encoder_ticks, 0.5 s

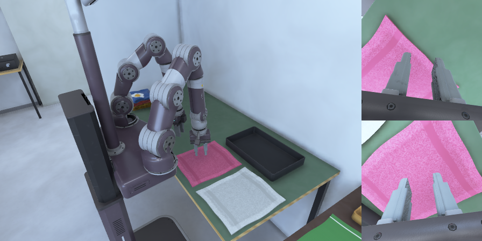R joints -22 29 13 132 1 4 -38, 320 -84 906, 4 2 -100, -85 52 -2, 34. L joints -15 22 20 131 -1 4 -41, 323 117 915, 5 -1 -100, 84 54 4, 33. Torso joints 738. Base. Camera -184 -806 1629, 42 75 -52, 85 -53 -7
1797,2374,2198,3553,2062,2090,1620,34,1872,2296,2279,3534,2033,2096,1583,33,738,0,0,2048

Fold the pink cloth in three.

1841,2331,2319,3583,2053,1970,1347,34,1785,2341,2284,3579,2051,1991,1406,33,735,0,0,2048
